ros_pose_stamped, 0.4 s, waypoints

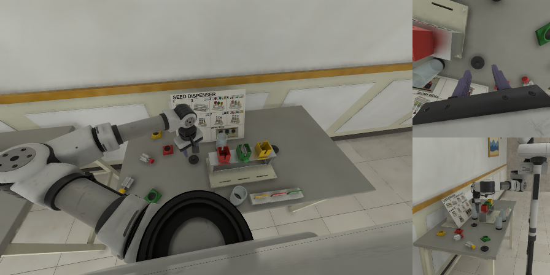R 593 9 161, 0 0 -100, -47 88 0, 46. Base. Head -8 52. Camera 244 -11 707, 61 -9 -79, -15 -99 0
pose: {position: {x: 0.5927, y: 0.0091, z: 0.1615}, orientation: {x: 0.243, y: -0.970, z: 0.002, w: 0.003}}
gripper: {position: 0.0464}
base: {forward: 0.0000, left: 0.0000, turn_left: 0.000}
head: {pan: -0.147, tilt: 0.911}

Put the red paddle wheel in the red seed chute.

pose: {position: {x: 0.6295, y: 0.1673, z: 0.1162}, orientation: {x: 0.402, y: -0.916, z: 0.000, w: 0.003}}
